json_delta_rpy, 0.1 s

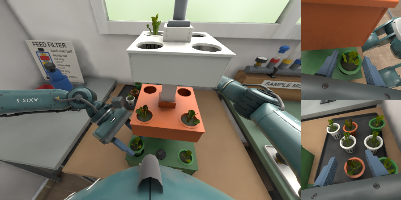R 627 -49 101, 3 81 -59, 100 -3 0, 61. L 271 47 129, -33 -69 -65, -90 44 0, 53. Base. Head 0 42. Camera 113 0 462, 74 0 -67, 0 -100 0

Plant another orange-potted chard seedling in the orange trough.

{"right": {"position": {"x": 0.2, "y": -0.2, "z": -10.0}}, "left": {"position": {"x": 0.5, "y": 0.2, "z": -11.4}, "grip": 0.47}}
